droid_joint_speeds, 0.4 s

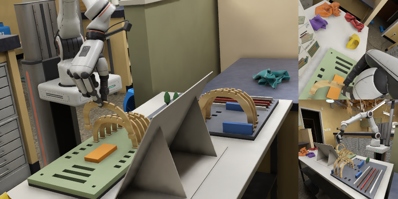R joints 25 20 95 -45 61 62, 596 -317 212, 4 18 -98, 6 -98 -18, 0, tips 21 56 176, 24 76 178, 9 63 89, -14 60 80, -31 59 72. Torso joints 484. Base. Camera 1502 -1082 575, -64 70 -31, 76 65 -10

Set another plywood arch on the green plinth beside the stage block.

[0.03, 0.10, 0.03, 0.02, -0.12, 0.08, 1.00, 0.003, 0.001, 0.001, 0.000, 0.000, 0.000, 0.000, 0.000, 0.000, 0.000, 0.000, 0.000, 0.000, 0.000, 0.000, 0.000, 0.000, 0.000, 0.000]
